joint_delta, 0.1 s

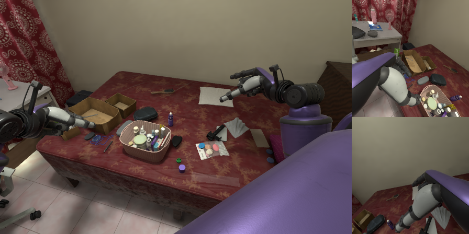R joints 4 21 42 137 37 -77 58, 651 -651 433, 73 41 -55, 56 -82 13, 122, tips 26 -19 216, 27 182 217, 10 76 130, -17 71 115, -37 68 105. L joints 51 24 -41 108 31 -77 94, 855 48 344, 16 -71 -68, -91 -38 19, 60, tips 27 -16 218, 27 -129 217, 11 -76 130, -17 -70 116, -38 -68 105. Torso joints 365. Camera 142 -42 860, 66 -38 -65, -49 -87 1

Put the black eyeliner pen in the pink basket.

R500500500500501501500501t500500500i500500500m500500500r500500501l500500500 L486471469459404525532485t500489500i502511482m500500500r500500500l501500500
